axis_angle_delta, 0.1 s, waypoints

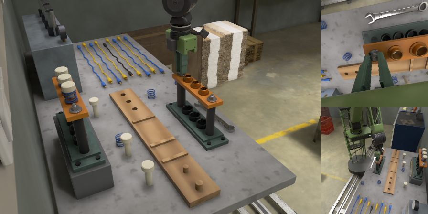R 750 -16 151, 0 0 -100, -78 63 0, 16. Base. Camera 467 866 600, 32 -78 -53, -93 -36 -4

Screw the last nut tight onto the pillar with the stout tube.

position: 0.0 0.0 0.0; rotation: 0.00 0.00 -1.00 11.4; gripper: 0.0
base: 0.0 0.0 0.0
